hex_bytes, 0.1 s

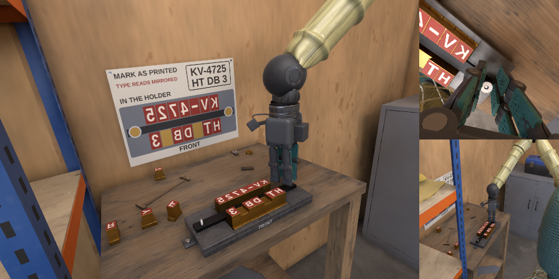R 153 259 449, 0 100 -1, 66 1 75, 18. Base. Camera 316, -4 32 95, 99 11 0

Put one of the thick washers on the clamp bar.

7FB80080E800800800E7B800800800
